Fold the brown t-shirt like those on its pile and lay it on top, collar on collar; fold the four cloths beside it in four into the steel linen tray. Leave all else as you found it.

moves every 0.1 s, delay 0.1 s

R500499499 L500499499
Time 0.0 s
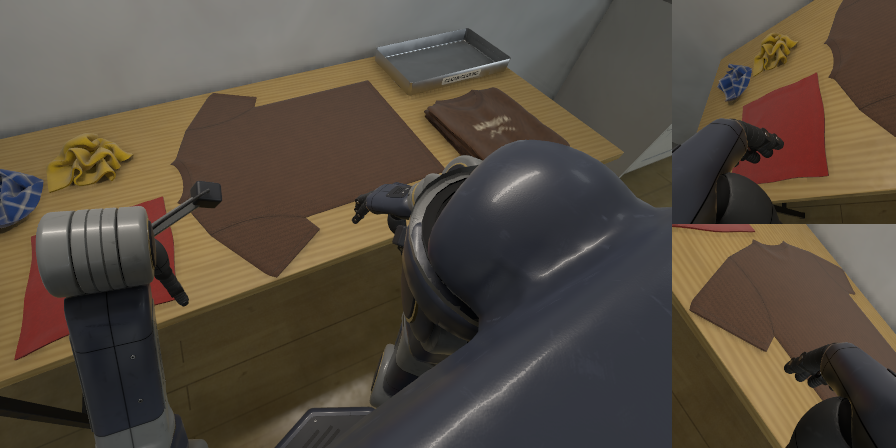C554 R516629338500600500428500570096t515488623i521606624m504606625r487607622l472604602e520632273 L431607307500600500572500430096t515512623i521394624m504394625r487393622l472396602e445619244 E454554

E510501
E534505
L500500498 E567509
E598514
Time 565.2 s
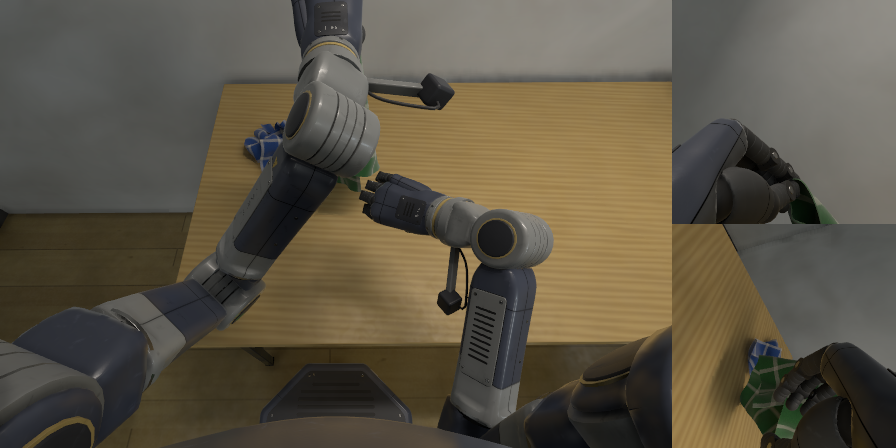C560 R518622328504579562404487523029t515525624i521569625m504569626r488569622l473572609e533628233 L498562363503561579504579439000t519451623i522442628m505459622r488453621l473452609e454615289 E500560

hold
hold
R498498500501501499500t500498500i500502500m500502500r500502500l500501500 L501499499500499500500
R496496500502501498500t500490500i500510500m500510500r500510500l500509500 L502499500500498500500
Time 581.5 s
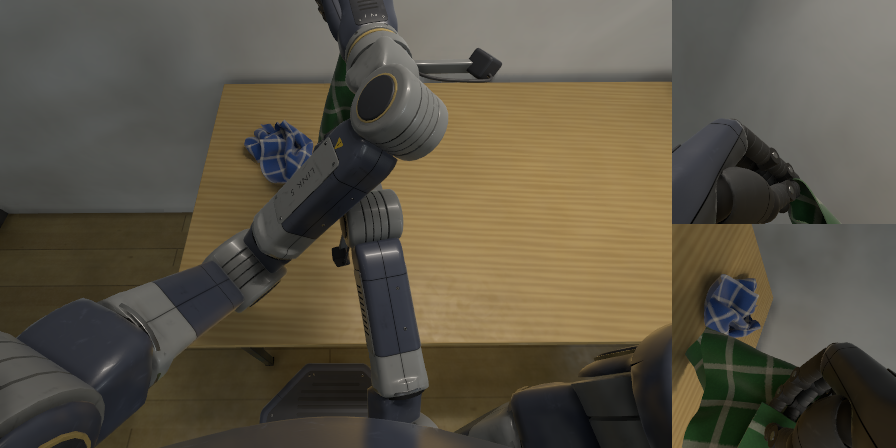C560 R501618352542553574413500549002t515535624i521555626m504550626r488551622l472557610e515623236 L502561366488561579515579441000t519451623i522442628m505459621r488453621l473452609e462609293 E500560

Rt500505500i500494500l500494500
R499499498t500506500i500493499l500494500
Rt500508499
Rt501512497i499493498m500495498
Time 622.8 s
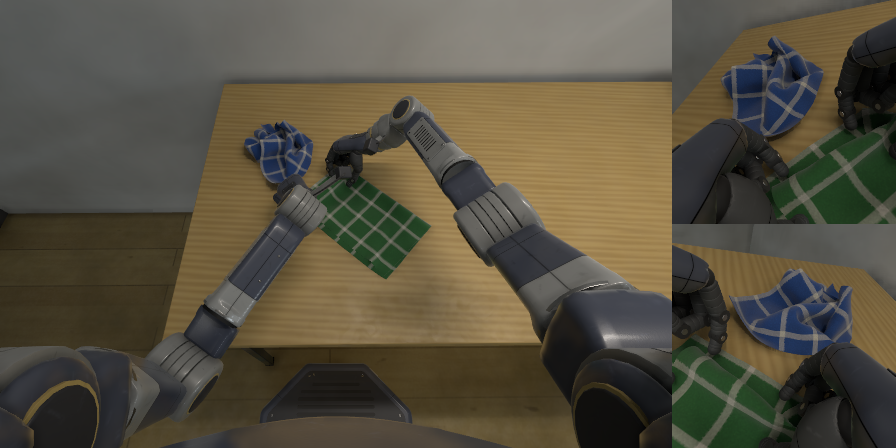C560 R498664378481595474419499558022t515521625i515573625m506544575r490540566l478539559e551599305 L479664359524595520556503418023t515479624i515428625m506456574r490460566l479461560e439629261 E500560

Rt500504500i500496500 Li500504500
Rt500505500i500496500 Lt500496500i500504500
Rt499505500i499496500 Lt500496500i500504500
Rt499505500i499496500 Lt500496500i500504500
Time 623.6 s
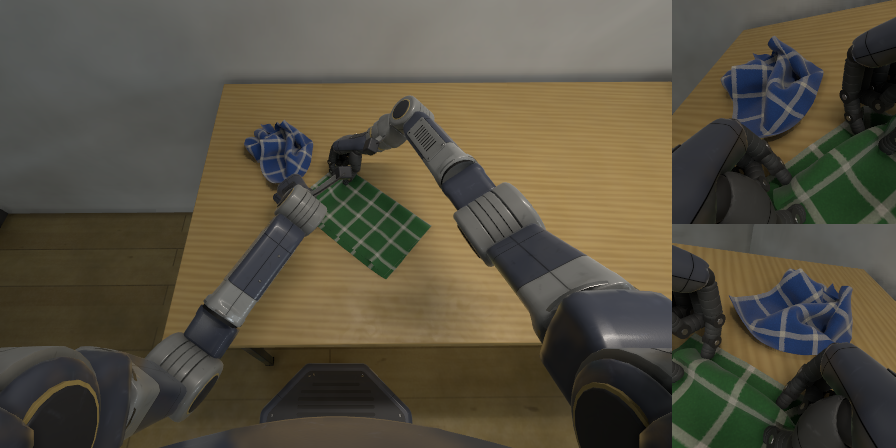C560 R498664378481595474419499558006t515532625i515563625m506544575r490540566l478539559e551599305 L479664359524595520556503418009t515470624i515437625m506456574r490460566l479461560e439629261 E500560

Rt500505500i501495500 Lt499496500i500505500
Rt500505500i501495500 Lt500496500i501505500
Rt500506500i500495500 Lt500496500i501505500
Rt500506500i500495500 Lt500496500i501505500
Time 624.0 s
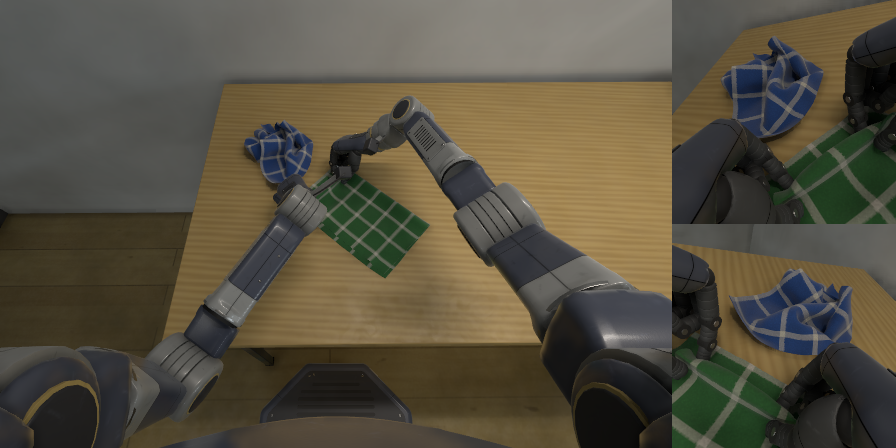C560 R498664378481595474419499558000t515538625i516557626m506544575r490540566l478539559e551599305 L479664359524595520556503418002t515466624i516442626m506456574r490460566l479461560e439629261 E500560

Rt500507500i500494500 Lt500495500i500505500
Rt500507499i501494499 Lt500495500i500505500
Rt500508499i501492498 Lt500495500i501506499
Rt500505498i501495499 Lt500494499i501507498
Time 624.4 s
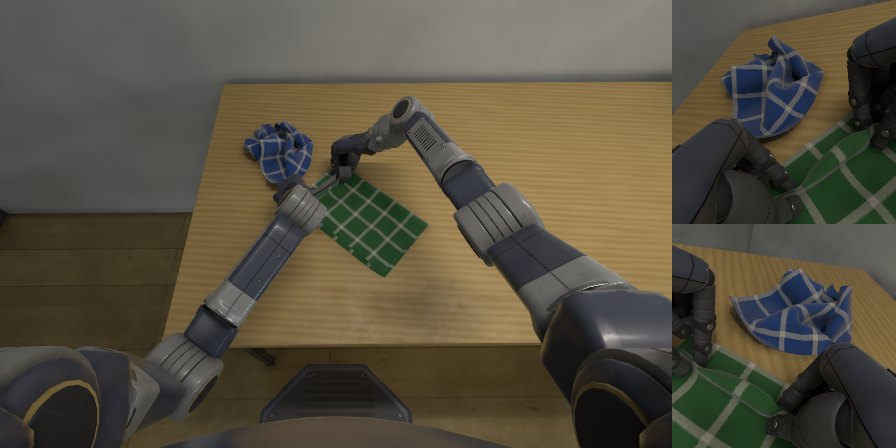C560 R498664378481595474419499558000t515540626i516555627m506544575r490540566l478539559e551599305 L479664359524595520556503418000t515462625i516446626m506456574r490460566l479461560e439629261 E500560

Rt501520492i503479492m500500498r500500498l501500499 Lt500493499i501507498
Rt503535484i507466483m500500497r500500497l501500497 Lt500490497i501509497
Rt505545476i507457473m500500497 Lt502476491i504524490m500500498r500500498l500500498
Rt505543477i503459474m500500497r500500497 Lt505464481i508537480m500500497r500500497l501500497
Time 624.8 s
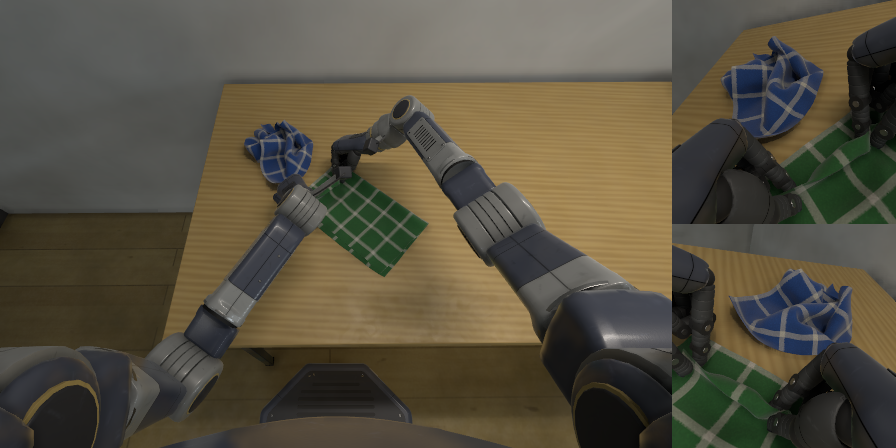C560 R498664378481595474419499558000t513543625i518554627m506544572r490540564l479539557e551599305 L480664359524595520556503418000t515461625i516446626m506456574r490460566l478461559e439629261 E500560

Rm500500497r500500497l501500498 L500500499t506459477i509541475m500500497
Rm500500497l501501498 Lt505459477m500500497r500500497l501499497
Rm500500497r500500497l500501498 Lm500500497r500500497
Rm500500497l500500498 Lm500500497l500500498
Rm500500497r500501497l500500498 Lm500500497r500500497l500500498
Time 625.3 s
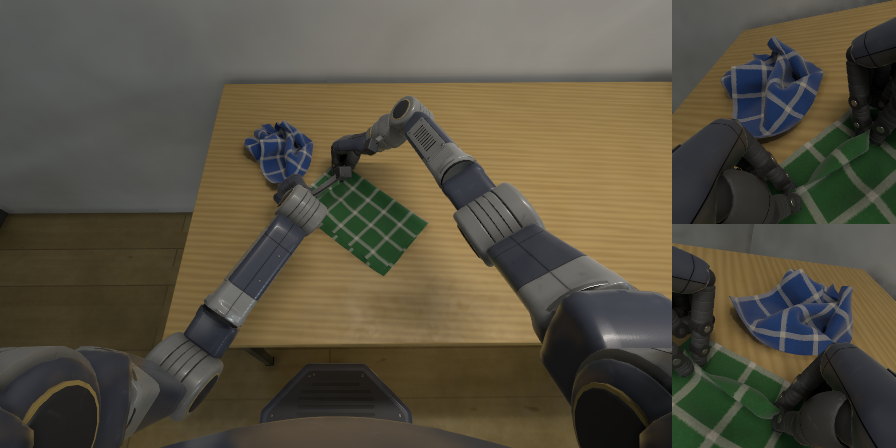C560 R498664378481595474419499558000t512544625i517555627m506544568r490540560l479540554e551599305 L480664359524595520556503418000t515461625i516447626m506456569r490460561l479460555e439629261 E500560

Rm500500497l500501498 Lm500500497l500500498
Rm500500497r500501498l500501498 Lm500500497r500499497l500499498
Rm500500497r500501498 Lm500500497l500499498
Rm500501498l500501499 Lm500500497r500499498
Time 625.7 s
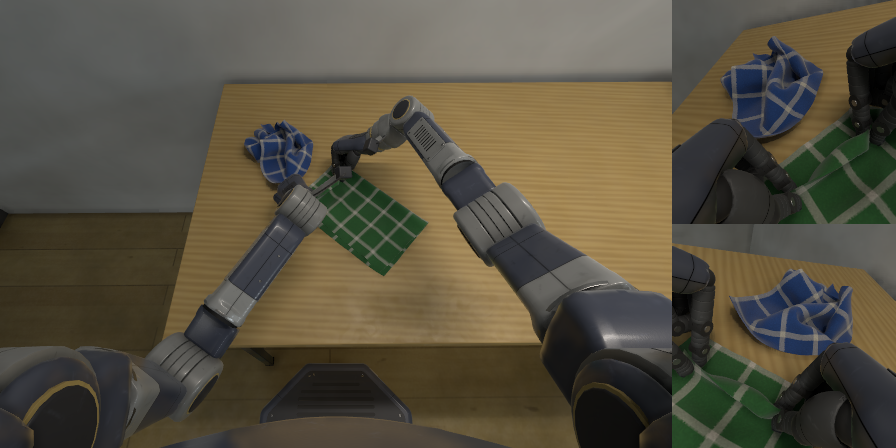C560 R498664378481595474419499558000t512544625i517555627m506544564r490541557l479541552e551599305 L480664359524595520556503418000t515461625i516447626m506456565r490459558l479459552e439629261 E500560

Rr499501499 Lm500499498
Rr499501499 Lr499499499l500499499
hold
Rr500501499 L500499499r500499499
R501497498502500502500 L500497499502500502500r500499499
R501494498505500505500 L501494498505500505500
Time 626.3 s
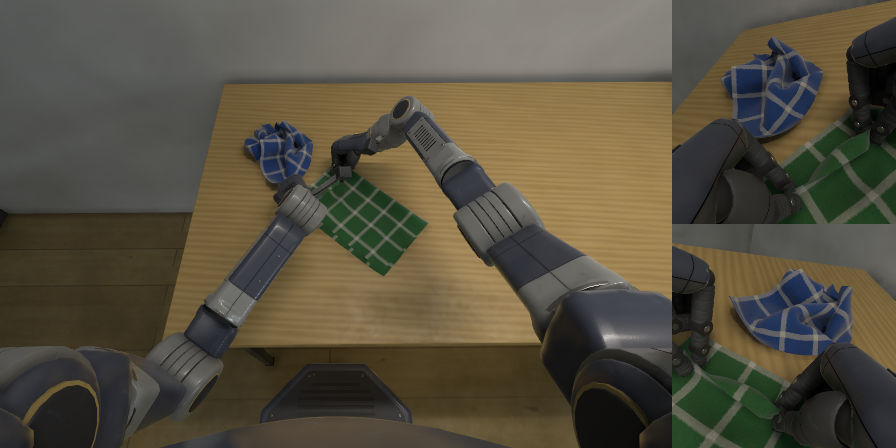C560 R498664377480595475419498558000t512544625i517555627m506545563r490543556l478542551e552600305 L480663359523595521557504418000t515461625i516447626m506455563r490458556l478458551e439629261 E500560

R503491497508500508500 L502491497508500508500
R503488496510500510500 L502489496510500510500r500499500
R503489496512500512500 L503491496512500512500
R502492497514500513500 L502493496513500513500
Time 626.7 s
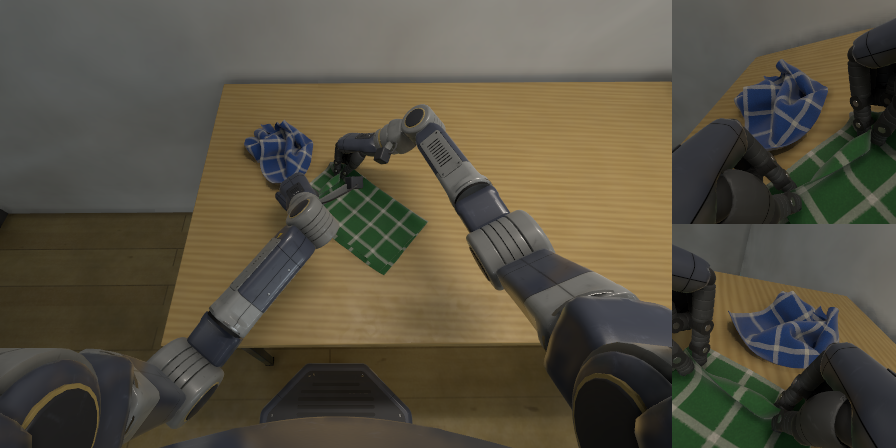C560 R498659377467594489420478556000t512544625i517555627m506545563r490543556l478542551e557608297 L480660358510593535554524420000t515461625i516447626m506455563r490457556l478458551e439629259 E500560

R502496497514501513500 L501496497514500513500
R502498497513500513500 L501498497514500513500
R502499498513500514500 L501499498514500513500
R501499498514500514500 L502499498514500513500
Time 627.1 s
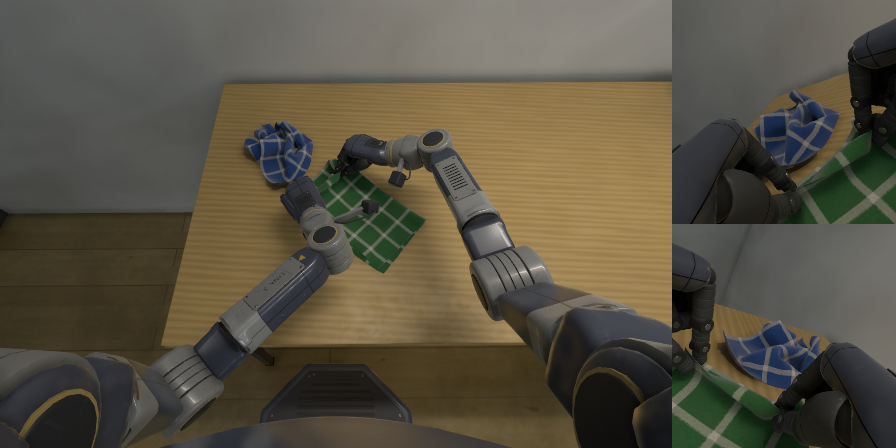C560 R499658377448585508428452549000t512544625i517555627m506545563r490543556l478542551e557615288 L480658358492584553547550427000t515461625i516447626m506455563r490457556l478458551e439629257 E500560

R501500498513500512500 L501500498513500513500
R500500498511500511500 L500500498511500511500
R500500499509500509500 L499501499509500508500
R500501499506500506500 L499501499506500506500
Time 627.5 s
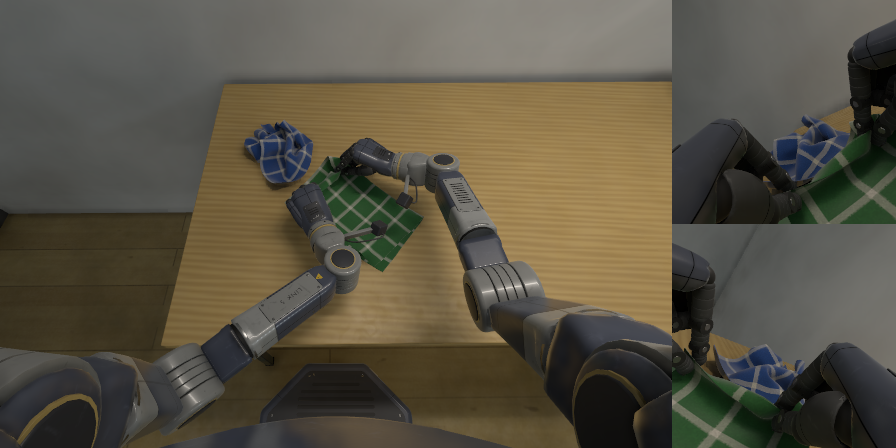C560 R498658377435573522437433539000t511544625i517555627m506545563r490543556l478542551e555617286 L480658359479572566537569438000t515461625i516447626m506455563r490457556l478458551e440629258 E500560

R500500499503500503500 L500500499503500504500
hold
L499499499
hold
hold
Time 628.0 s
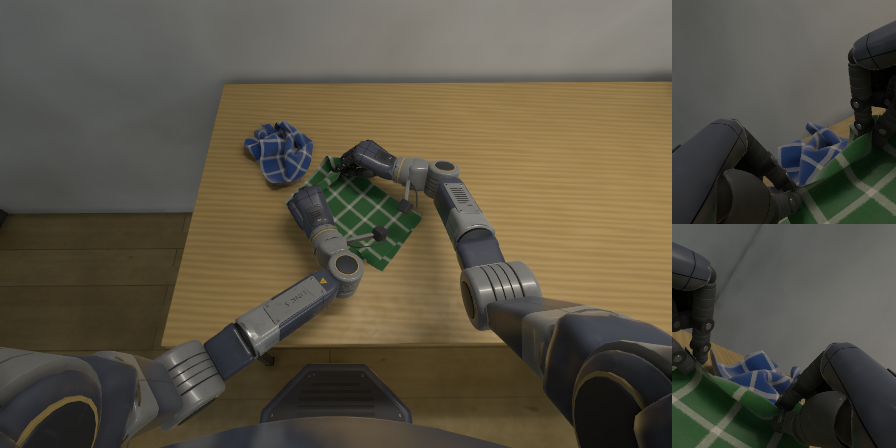C560 R498658377433571523439430538000t511544625i517555627m506545563r490543556l478542551e554617286 L480658359477569568535571439000t515461625i516447626m506455563r490457556l478458551e440629258 E500560

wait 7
R499498500500500499500t508538480i508460476r500500501 L499499499500500499500t505462479i508538477
Rt506519491i504477489m500500502r500499503l500499501 Lt503479490i504520490m500501504r500502502l500501501
R499498500499500499500t504490499i499508499m500498507r500499504l500499504 L499499500499500499500t500506498i500493498m500502507r500501503l501502505
R499499500498500499500t504480500i498521500m500499507r500498508l501498507 L499499500498500498500t499520500i498477500m500501506r500501506
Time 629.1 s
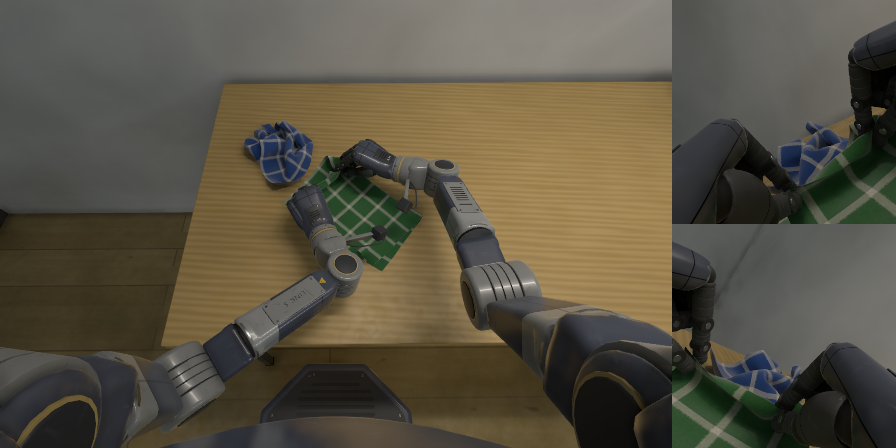C560 R498658378434572523438431538000t511543625i516555626m506545564r490542558l478541552e554617286 L480658359478570568536571439000t515461625i516446626m506456565r490458557l478459552e440629258 E500560

R499498500499500498500t505474500i499522499r500499504l501498507 Lt500523500i499477499m500500504r500501505l500501504
R499499499499500498500i499516499m500500502 L499499500499500499500t500518500i499483500m500500502
R499499499t500491500i500504499m500500502r500500502 L499498500499500499500t500506500i500496500m500500502r500500502l500500502
R499499499498500499500t499499500i500499500m500499504 L499498500499500498500i500501500m500500504r500500502
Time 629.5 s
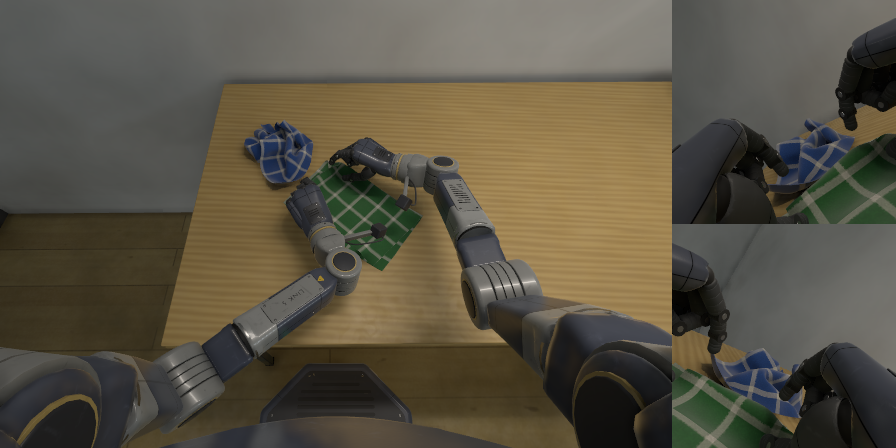C560 R498658378436574522437433539026t516519625i515576625m506544571r490541563l479539559e554617287 L479658359479572566537569437027t515482624i515424625m506456571r490459563l478460556e440629258 E500560

R499498499 L499499500498500498500t500498500l500500502
R499498500499500498500r500500502 Lr500500502
R499498500499500498500 L499499500499500499500t500499500r500500502l500500501
R499498500499500499500 L499498500499500498500
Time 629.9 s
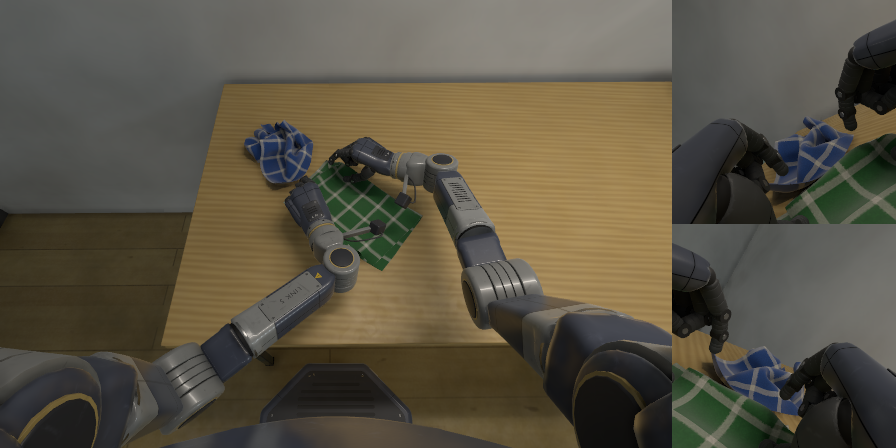C560 R497657378437575520435436541025t515519625i515575625m506543574r490541566l479539559e555617287 L479658359480574565538566436025t515481624i515425625m506456574r490459565l478460558e440629258 E500560

R499499500498500499500 L498498500499500498500r500501501
L499499500499500499500l501501501
R499499499499500499500e504498502
hold
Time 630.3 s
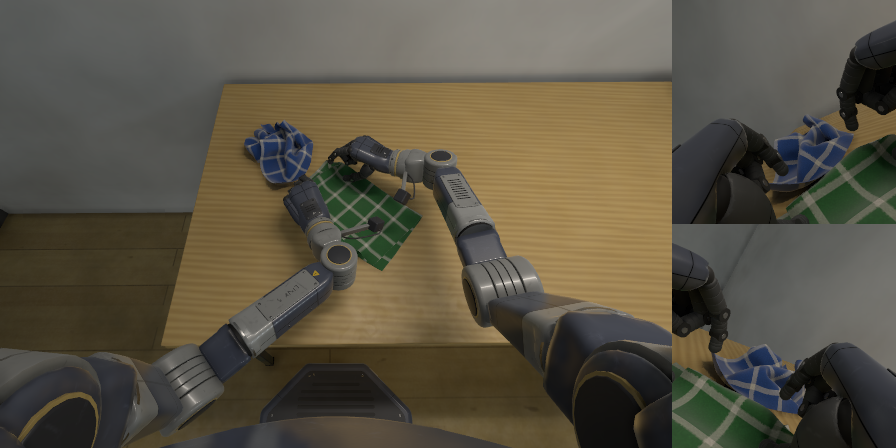C560 R497657379438577518435437542025t515519625i515575625m506543574r490541566l479539559e555616287 L479657360482575563540564435025t515481624i515425625m506456574r490460566l479461559e440629257 E500560

hold
hold
R502497497499500498500t500498500i500502500 L502497497498500498500t500502500i500498500
R504494495496499496500 L504495496496499496500
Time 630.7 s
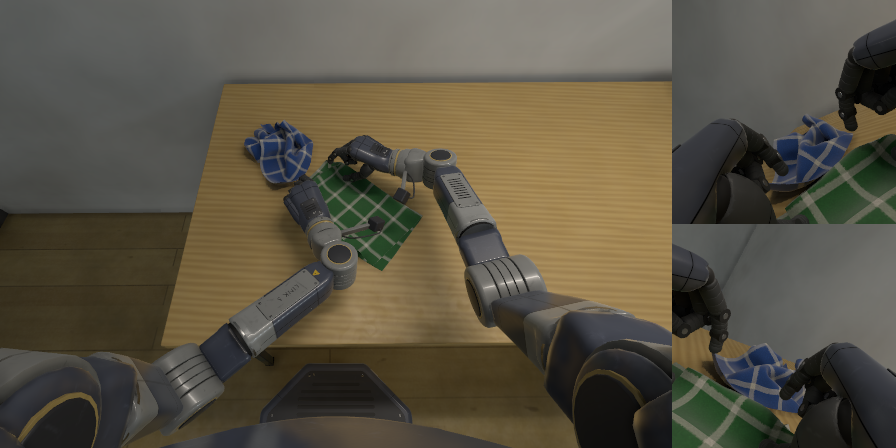C560 R497657378439577518434438543025t515519625i515575625m506543574r490541566l479539559e556616287 L479657360482576563540564435025t515481624i515425625m506456574r490460566l479461560e440629257 E500560

R507492493494499493500i500501500 L507492494493499493500
R509491493492499491500 L509491494491499491500
R510492492490498490500 L510492493490498490500
R510494492489497489500 L511495492489498489500
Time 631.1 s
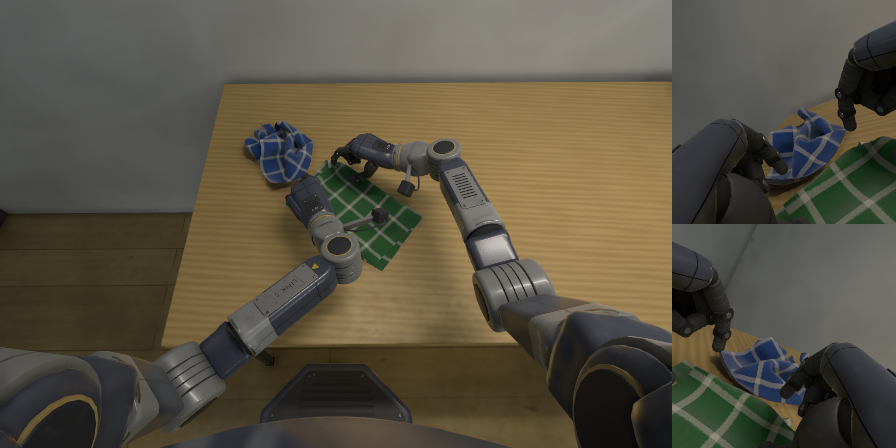C560 R501655376448585509427450547027t515517625i515576625m506543574r490541566l479539559e561616287 L483654357490584554548551429028t515482624i515424625m506456574r490460566l479461560e440629259 E500560

R510497493489498489500 L511497492489498488500
R510499493489498488500 L511499493489498488500
R510502493489497488500 L510503493489498488500
R510504493489497488500 L509505494489498488500
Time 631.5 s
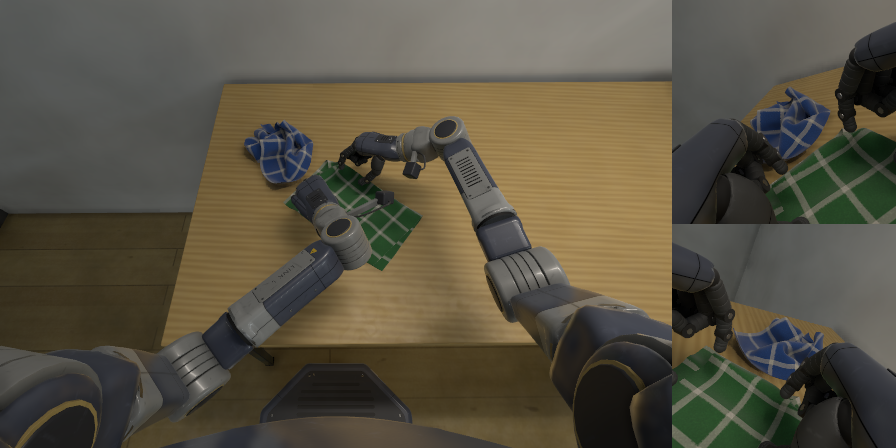C560 R506654372463593492419472551027t515517625i515576625m506543574r490541566l479539559e564612291 L488654354504592539557530424028t515482624i515423625m506456574r490460566l479461560e442628262 E500560

R509507494490498489500 L508507494490498489500
R508507495491499490500 L506507495491498491500
R506507496493499492500 L505506496493499493500
R504505497495499494500 L503505497495499495500
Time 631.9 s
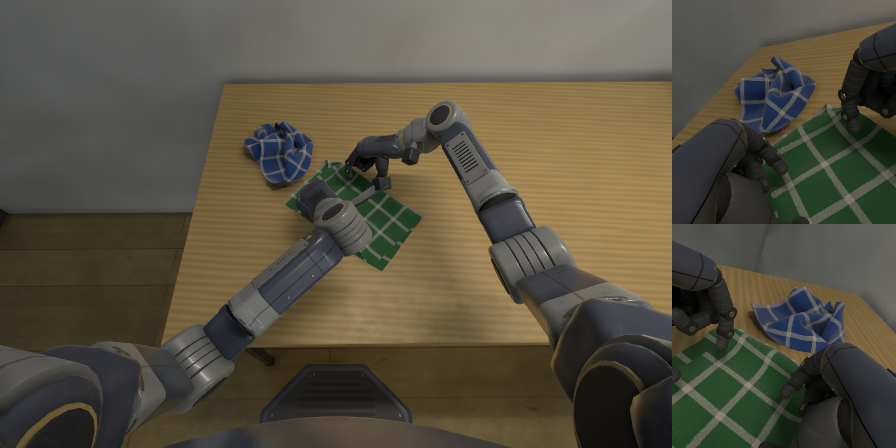C560 R511657369478595477415493552027t515517625i515576625m506543574r490541566l479539559e564607296 L492657351518595526563509423028t515482624i515423625m506456574r490460566l479461560e443628264 E500560

R501503498498499497500 L501503498498499497500
R500500498
hold
hold
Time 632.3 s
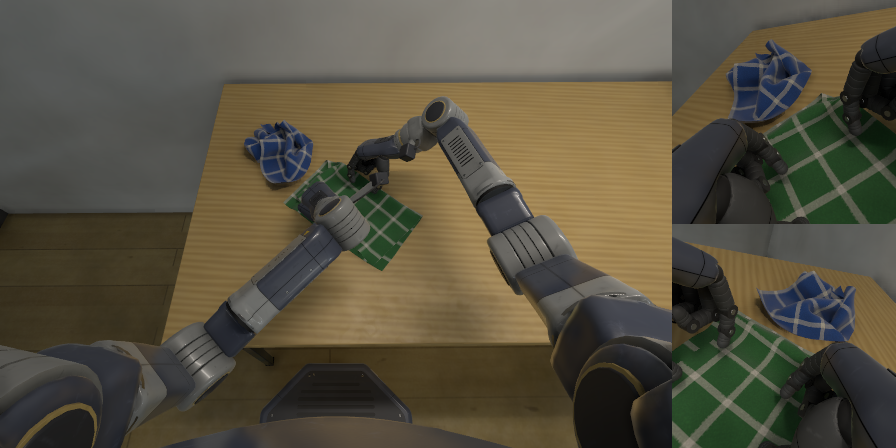C560 R512659369482595474414498551027t515517625i515576625m506543574r490541566l479539559e564606297 L493659350521595523564505423028t515482624i515423625m506456574r490460566l479461560e443628264 E500560

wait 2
R499499500 L499500499
L499501499
R499499499
hold
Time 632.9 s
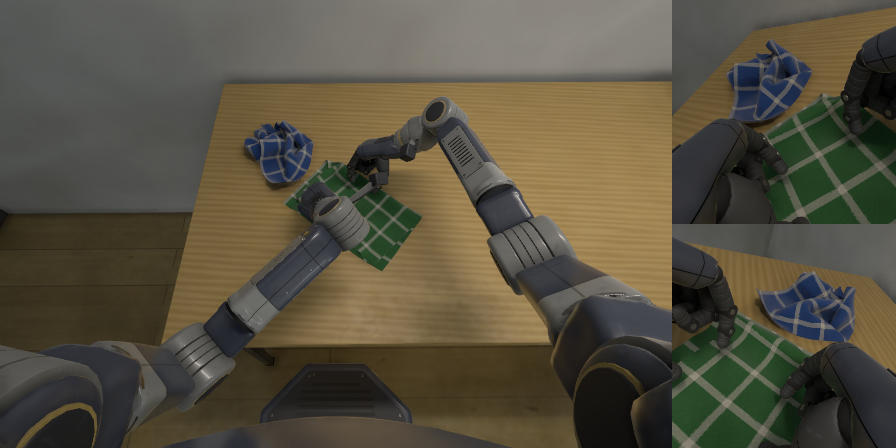C560 R512659369482595474414498551027t515517625i515576625m506543574r490541566l479539559e563606297 L493659350521595523564505423028t515482624i515423625m506456574r490460566l479461560e443628264 E500560

hold
hold
R499504499499500499500 L499503499499500499500
R499508499 L499507499
R499509499499500499500 L499509499499500499500
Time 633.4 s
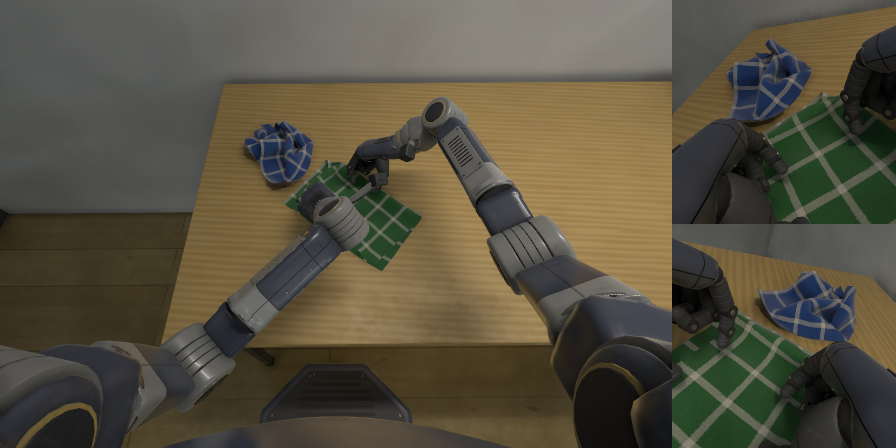C560 R511660369483595473414499551027t515517625i515576625m506543574r490541566l479539559e563606298 L492660350522595522564504423028t515482624i515423625m506456574r490460566l479461560e442628264 E500560

R499509499499500499500 L500509499499500499500
R500510499 L500509499499500499500
R500509499500500499500 L500508499
R500505498 L499504499500500499500
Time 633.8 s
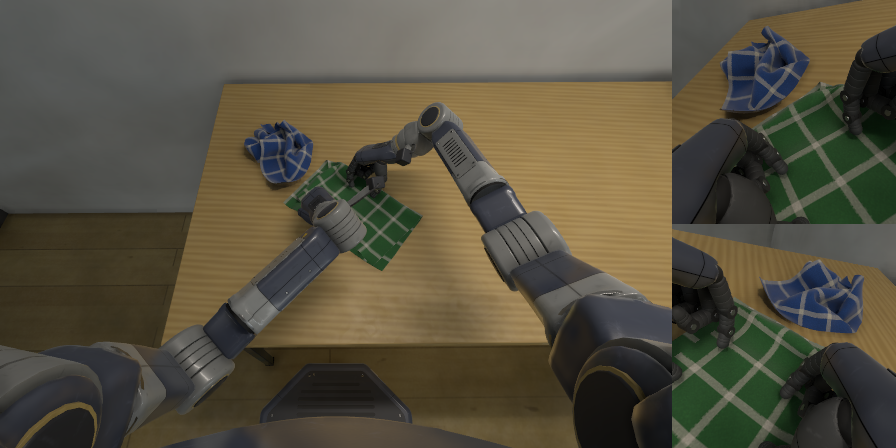C560 R512665369484595472414500551027t515517625i515576625m506543574r490541566l479539559e561605298 L493664350523595521564502423028t515482624i515423625m506456574r490460566l479461560e442628263 E500560

R500502498500500499500 L499501499
hold
hold
Ri500501500 L501500499
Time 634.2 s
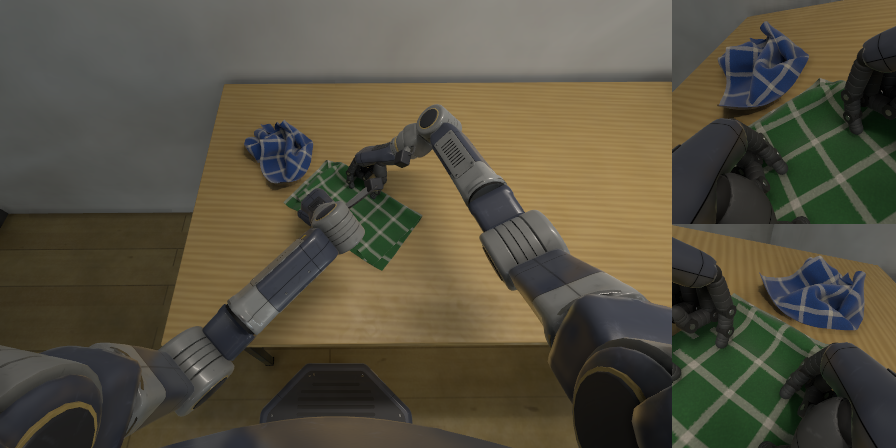C560 R511665369484595472414500551027t515517625i515576625m506543574r490541566l479539559e561605299 L493665350524595521564501423028t516482624i515423625m506456574r490460566l479461560e442628263 E500560

R500502498499499499500 L502500498
R500502498499498499500 L504500496500499500500t499501500
R500502498500497500500 L505500495500498500500
R500502498500497500500i499501501 L505500494500497500500
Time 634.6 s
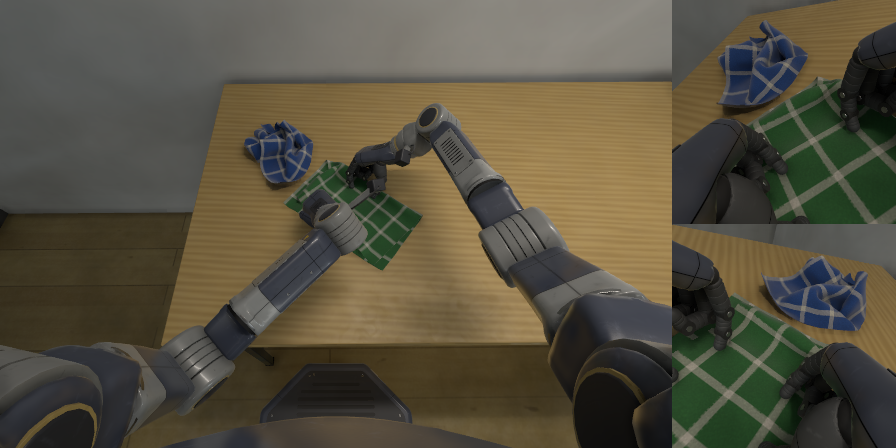C560 R511665369485595472413500549027t515517625i515576625m506543574r490541566l479539559e560604300 L494665349523595521565501424027t515482624i515423625m506456574r490460566l479461560e443628264 E500560

R500502498500497499500 L505500493500497500500
Rt499500499 L506500494500498500500t499502500
R499502497500498499500 L505500495500498500500
R499502497499498499500 L504500496500498500500
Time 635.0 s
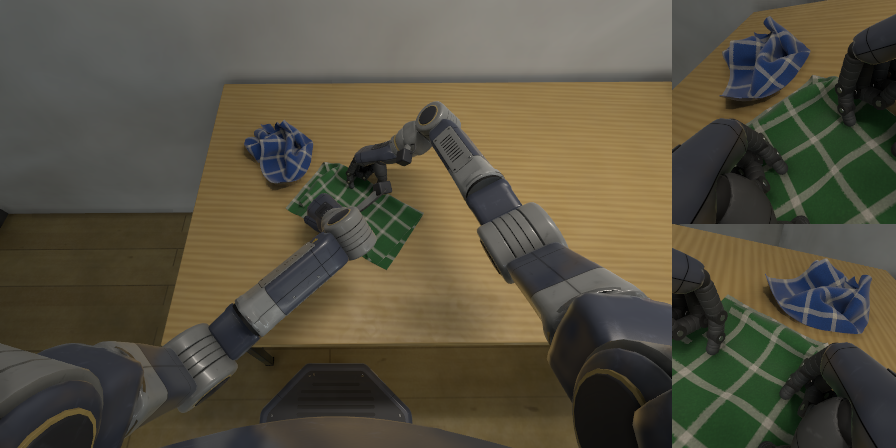C560 R511665370486595472411500546027t515517624i515576626m506543574r490541566l479539559e560604301 L496665347523595522568501426027t515482624i515423625m506456574r490460566l479461560e444628265 E500560

R500502498499498499500t500500501i500502500 L503500496t499503500
Rt500500501
hold
hold
hold
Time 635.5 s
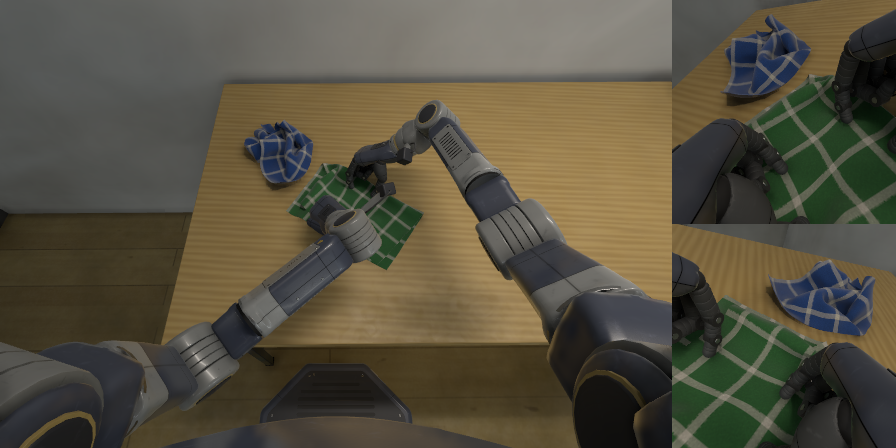C560 R511665370486595471411501545027t515517625i515576626m506543574r490541566l479539559e559603302 L497665346522595522569501427027t515482624i515423625m506456574r490460566l479461560e444628265 E500560

L499497499500500499500
Ri499502500 L499493498499500498500t498503501
L498490497498500498500t499501500
L496490495497500497500t500499500
Ri500502500 L493494491497500496500t501498500
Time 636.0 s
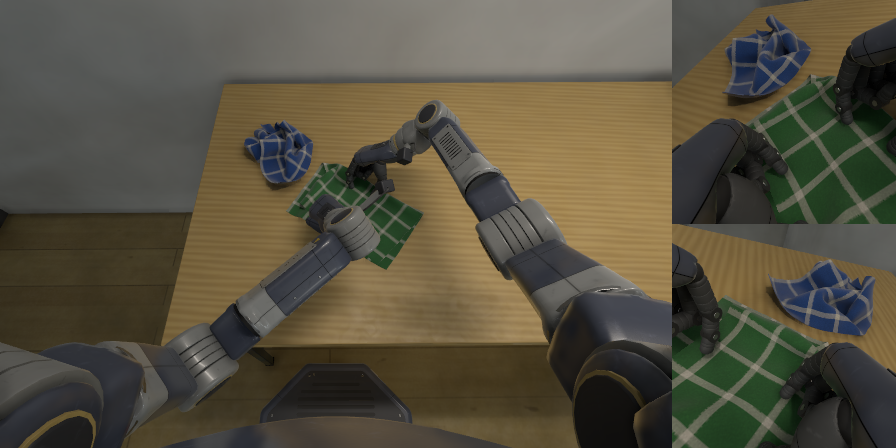C560 R511665370486595471411501545027t515517625i515576625m506543574r490541566l479539559e559603302 L497662345525595520568497427030t514485624i515423625m506456574r490460566l479461560e444628264 E500560

L492498487498500496500
Ri500503500 L491499484498500497500
L490499485498500497500
L493502490
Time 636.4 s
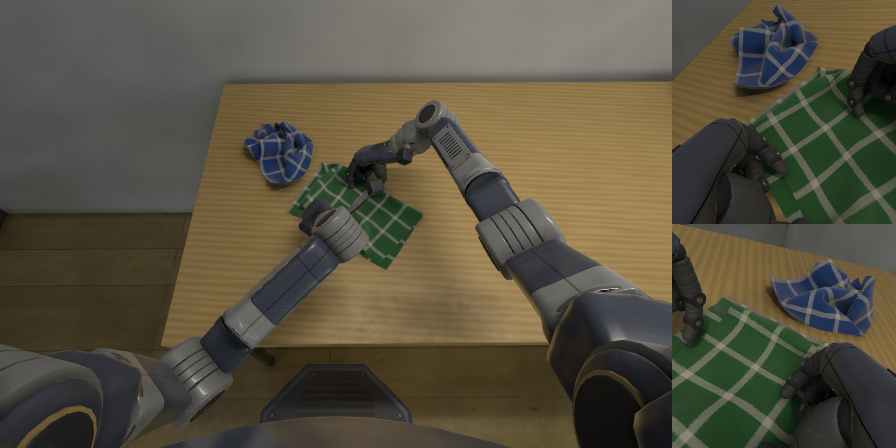C560 R511665370486595471411501545028t515517625i515576625m506543574r490541566l479539559e559603302 L493661340530594516568491427028t515483625i515423625m506456574r490460566l479461560e441630256 E500560

L497506496499500499500
L499508499
L499508499
Ri499502500
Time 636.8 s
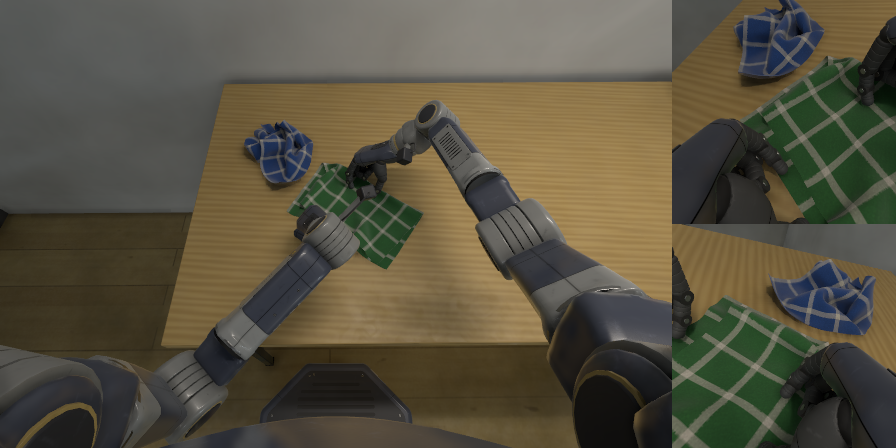C560 R511665370486595471411501545028t515517625i515577625m506543574r490541566l479539559e559603302 L492664338531594515568489428028t515483625i515423625m506456574r490460566l479461560e441630254 E500560

Rt500500499
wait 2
L500500500
Rt500500501i500502501
L499500501
